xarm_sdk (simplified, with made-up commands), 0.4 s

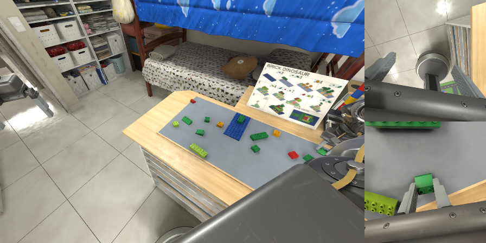R 161 -870 29, 0 0 -100, 97 23 0, 30. L 592 258 360, 0 0 -100, 0 -100 0, 110. Base. Head -26 46. Camera 123 -36 652, 63 -30 -72, -44 -90 0
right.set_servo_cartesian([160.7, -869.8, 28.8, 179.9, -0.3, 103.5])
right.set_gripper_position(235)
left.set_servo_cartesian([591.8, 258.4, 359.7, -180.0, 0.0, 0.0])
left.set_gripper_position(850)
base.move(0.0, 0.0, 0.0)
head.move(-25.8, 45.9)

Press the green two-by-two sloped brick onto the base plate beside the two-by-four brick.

right.set_servo_cartesian([158.2, -854.5, 60.4, 180.0, 0.1, 121.3])
right.set_gripper_position(142)
left.set_servo_cartesian([591.9, 258.7, 359.6, -180.0, 0.0, 0.0])
